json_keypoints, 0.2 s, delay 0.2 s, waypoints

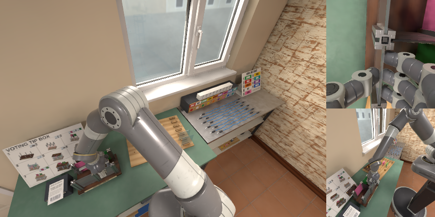R 380 460 144, 11 5 -99, 93 35 12, 0, tips 0 -12 176, 30 10 177, 0 9 178, -30 9 178. Base. Camera 21 144 962, 71 -11 -70, -15 -99 0
{"arm": {"points": [366.6, 454.5, 263.6, 370.3, 456.6, 143.3, 388.9, 463.6, 145.7], "thumb": [0.0, -11.9, 175.7], "index": [30.3, 9.9, 177.5], "middle": [0.0, 9.0, 178.5], "ring": [-30.3, 8.7, 177.9]}, "base": [0.0, 0.0, 0.000]}

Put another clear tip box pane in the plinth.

{"arm": {"points": [365.8, 455.4, 263.1, 370.0, 457.2, 142.7, 388.6, 464.1, 145.1], "thumb": [0.0, -9.5, 174.7], "index": [30.3, 8.9, 177.0], "middle": [0.0, 7.6, 178.0], "ring": [-30.3, 7.8, 177.4]}, "base": [0.5, 0.0, 0.000]}
